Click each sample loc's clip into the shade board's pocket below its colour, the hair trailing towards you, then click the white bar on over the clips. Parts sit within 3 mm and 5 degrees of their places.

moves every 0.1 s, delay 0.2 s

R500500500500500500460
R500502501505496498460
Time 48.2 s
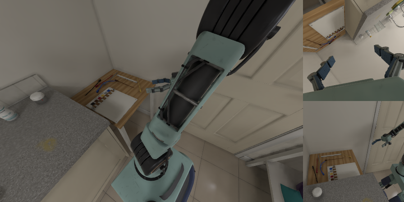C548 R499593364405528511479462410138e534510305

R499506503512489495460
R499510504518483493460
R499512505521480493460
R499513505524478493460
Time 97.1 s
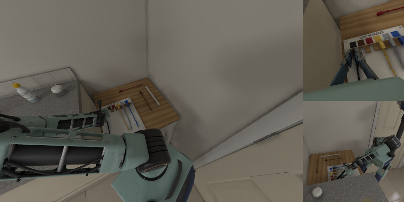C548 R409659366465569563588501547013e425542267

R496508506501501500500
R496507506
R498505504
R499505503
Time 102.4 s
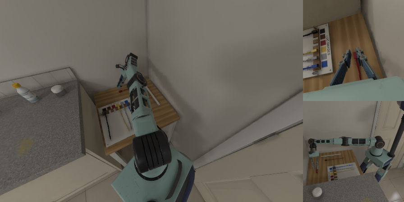C548 R426654435448581474454499589021e480593367

R500526498503501492500
R502519501503501493500
R501511501
R500504500
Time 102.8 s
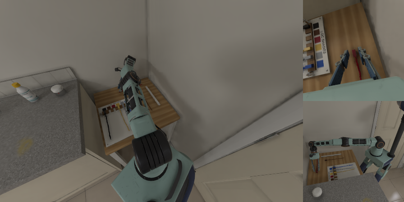C548 R426663435456587478455500589036e471588365

hold
R500500500
hold
hold
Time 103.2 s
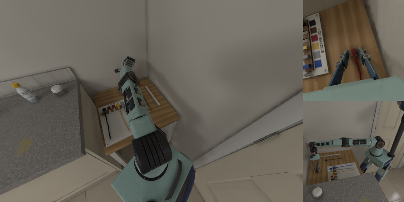C548 R426664435456587478455500589036e470588364

R500500500500500500464
hold
hold
hold
hold
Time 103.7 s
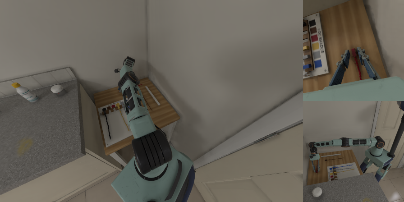C548 R426664435456587478455500589019e470588364

hold
hold
hold
R500483497500500498500e486485493
R501466494501500497500e475469488
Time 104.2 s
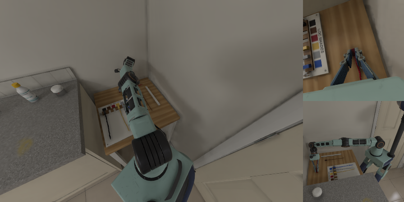C548 R426664435456587478455500589013e470588364

R501451492502500496500e475457484
R503451491502500495500
R502447491502500495500
R502447489501500495500
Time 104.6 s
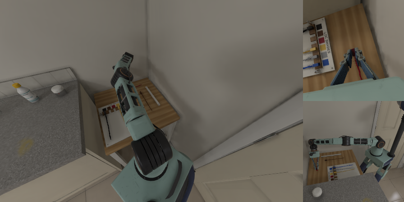C548 R427649432460589480455500590013e460572358

R502448485501503495500
R503452479501508495500
R502458469501517494500
R503469461501524494500
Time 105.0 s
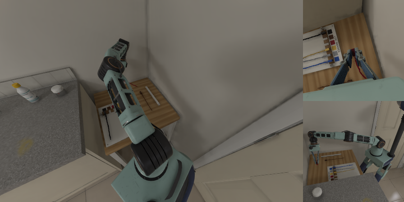C548 R428627427465593485459500591013e452555347

R503481454500529494500
R504491451499532495500e471470434
R503498453498533495500
R502501453498534495500
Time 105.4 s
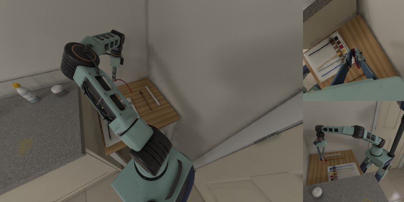C548 R429615410468595499495499600013e439537320

R502502454498534496500
R502502455497533496500
R501502454497534496500e484507442
R501503455497533497500e483514443
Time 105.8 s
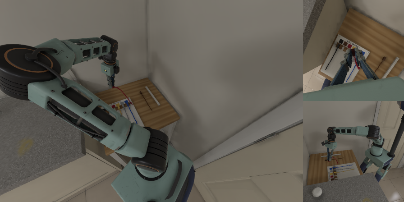C548 R430615390475596512544500590013e432532293

R500513459499533499500
R498525467500530501500
R495539483504520503500
R494548498507509504500
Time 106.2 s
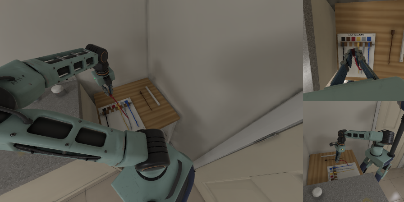C548 R430619372485597519581501558013e426540270

R494552508509503504500e488523497
R494552511510501505500e486526503
R495549511510500505500e486528505
R496545511509500504500e486530506
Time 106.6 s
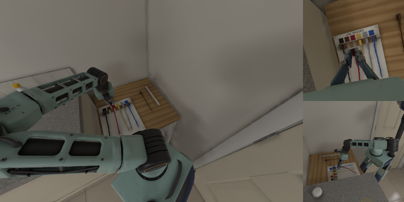C548 R427639371482593531588501547013e420550267

R497536509507500503500e488528505
R497526506505500502500e491524502
R498513503503500501500
R499504501
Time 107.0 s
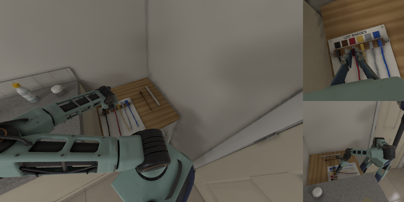C548 R426657375477588542588501547013e415561269

hold
hold
R499504502
R498507504
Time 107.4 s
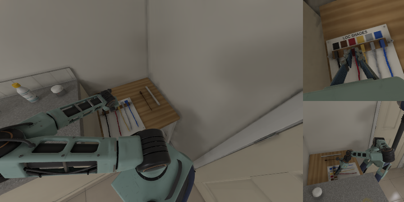C548 R425659375477587543588501547013e415562269

R497507505
R497505504
R498505503
R499506501
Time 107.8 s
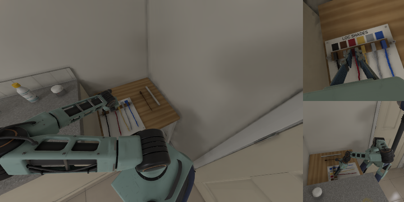C548 R424662377477587543588501547013e414564271

R500508500
R500512500
R500512500
hold
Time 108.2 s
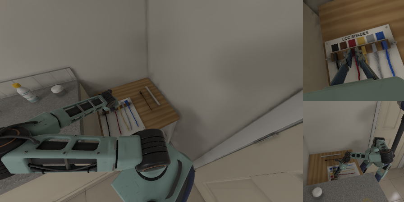C548 R424662378476587544588501547013e413565272

hold
R499507500e498507500
R499502501
R500500501
R500498500500500501500
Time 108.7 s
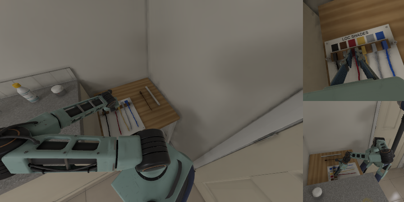C548 R424663377476587544588501547013e414566271

hold
hold
R500499500500500500514
R500500500
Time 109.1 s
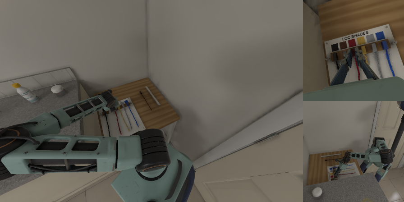C548 R424663377476587543588501547013e414565271

R500501500
hold
hold
hold
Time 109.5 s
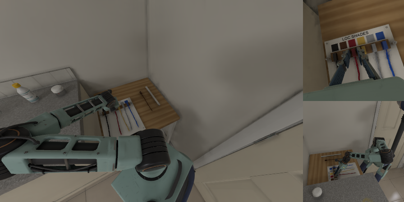C548 R424663377476587543588501547027e414566271

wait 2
R501484498
R504467498e509475493
R515463504498500500500e509473504
R526471512496501499500e507477521
R536483520495501499500e505484539
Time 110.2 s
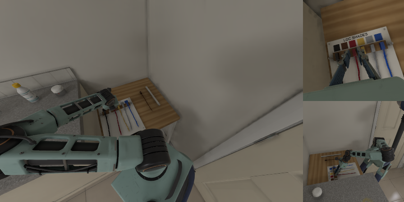C548 R425654377476587543588501547027e416557271

R540494525495500500500e504491551
R540500529496500502500e507496558
R540500531497500504500e511498561
R537500533501499505500e514500557
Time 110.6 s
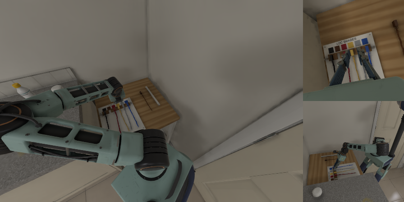C548 R441648386477590537589503546027e419553291

R535500536504499505500e516503553
R532501539507500505500e516507549
R532501540509500504500e516510545
R533501539511500503500e516513540
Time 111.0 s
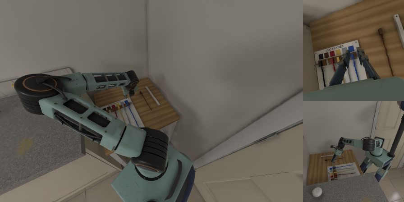C548 R457647401470587539588509547027e426553315

R533502537512501501500e516515535
R531505535512501500500e514517531
R525508531510501500500e512519527
R514514521506501499500
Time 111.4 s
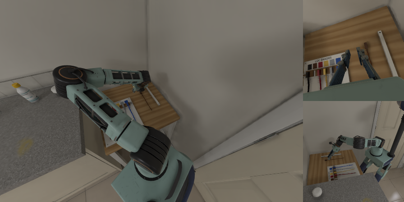C548 R471648418467579552587505548027e433560331

R504516513503500499500
R499511505
hold
hold
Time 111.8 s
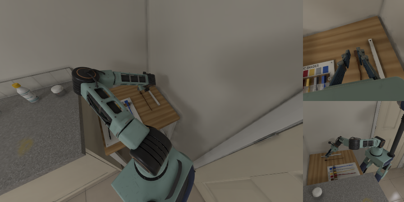C548 R476654426467575557587501549027e435566337

hold
hold
R499512502500501500509
R499524503e499517505
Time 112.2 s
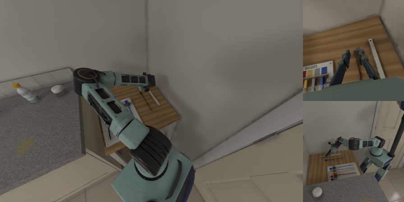C548 R476654426467575558587501549027e435566337

R499525503e498520505
R499519503e499515504
R499510502e500506502
R500504500
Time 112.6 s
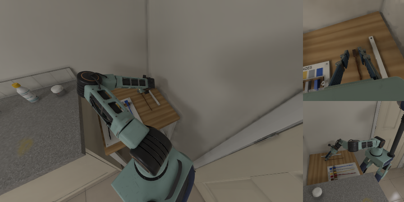C548 R475663427468575558588501548036e435573339

hold
hold
hold
R500500500500501500464
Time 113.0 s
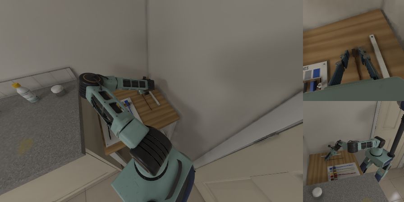C548 R475665427468575558588501548036e435573339

hold
hold
hold
hold
hold
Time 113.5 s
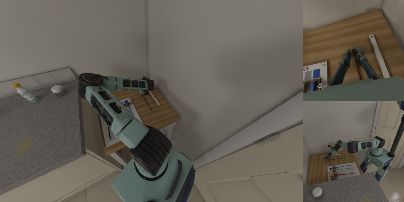C548 R475665427468575558588501547013e435573339

hold
hold
R500483500499500499500
R499465500497500498500e500475491
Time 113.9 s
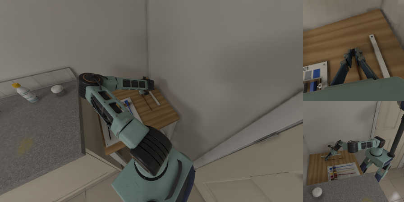C548 R475665427468575558588501547013e435573339

R499453500496499498500e500469488
R499448501496499498500e502467487
R499446501495500498500e503467486
R498447499495500498500e503471485
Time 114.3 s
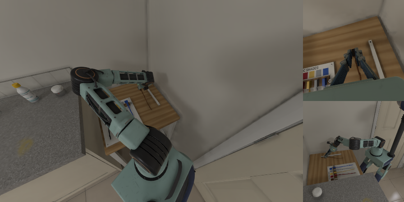C548 R475646427470579554588500548013e435560334

R494447494497500498500e500472480
R489451486498500499500e495474473
R480461475e489478464
R473473466501500501500e485483455
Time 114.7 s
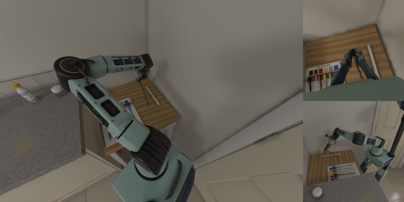C548 R473624424473582550588500547013e434548325

R468486459502500502500e481489448
R467495456502500502500e481495445
R467500457502499501500e484499445
R466501456e486502442
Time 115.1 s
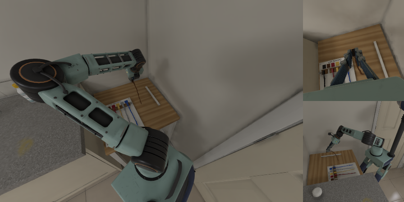C548 R460616408472580553588501547013e427543303

R467501456499500500500e490504442
R467501457496500499500e492507443
R466501457494500497500e496509445
R465500457493500496500e500510448
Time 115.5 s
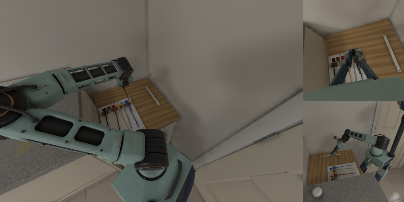C548 R446616389472581552588501547013e422545278

R465500457492499496500e502511453
R465502459491499496500e504511460
R467512464493500497500e503515466
R469523472496500499500e501518472
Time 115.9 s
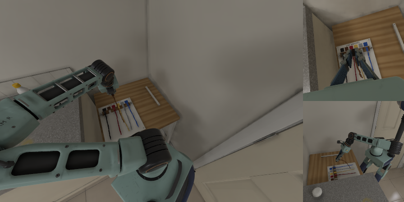C548 R431616370477587543588500547013e423550256

R476537486501499501500e497523482
R485548500506499503500e492529490
R491552508509500505500e490533496
R494551511509500506500e488539500
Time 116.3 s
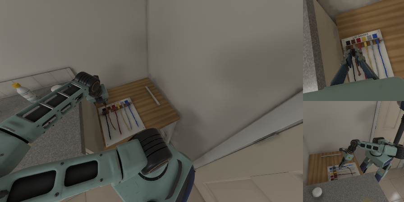C548 R420631364476587543588500547013e421560247

R495549512509500505500e488547499
R496546512509500504500e491551499
R497537509508501504500e496543498
R499525507506500503500e498534498
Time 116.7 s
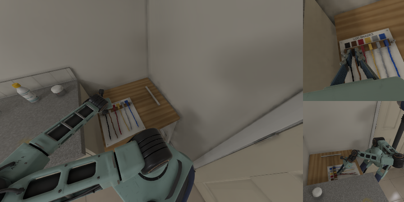C548 R417653368470579554588501547013e417579247

R500514504
hold
hold
hold
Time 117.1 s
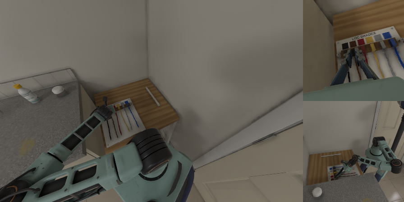C548 R417662370468575558588501547013e416590246

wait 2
R499503502
R498507505
R497507505
R497505504
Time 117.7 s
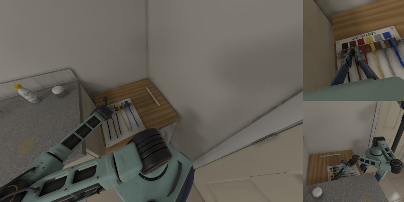C548 R417662370468575558588501547013e416591248

R499505502
R500506502e499508501
R500507501e500511499
R499511501e500510500
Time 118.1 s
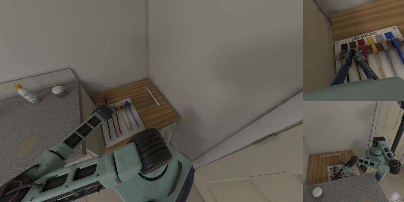C548 R416664372468575558588501547013e415592249

hold
R499510501
hold
hold
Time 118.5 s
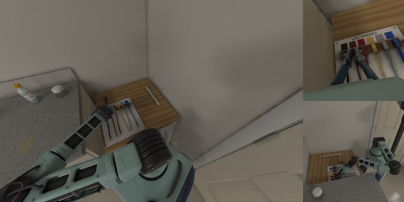C548 R415663372468574559588501547013e415592249

R499506501
R499502501
R499500501
R499498501
hold
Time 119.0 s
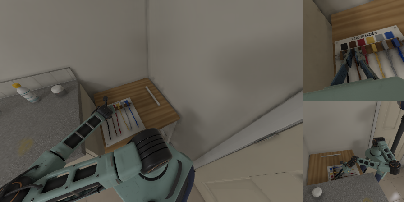C548 R416663372468575558588501547013e416591248

hold
R499499501500500501514
R499501501
R500502500500500500500
